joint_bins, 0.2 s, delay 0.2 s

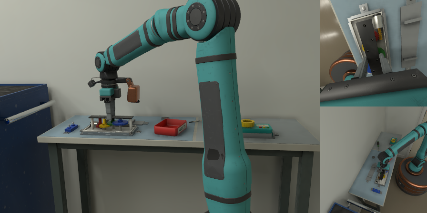R joints -46 2 107 0 71 140, 477 433 71, 0 0 -100, 100 -6 0, 33. Camera -713 104 379, 97 10 -22, 10 -99 -2

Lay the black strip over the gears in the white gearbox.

128 128 128 128 128 128 1
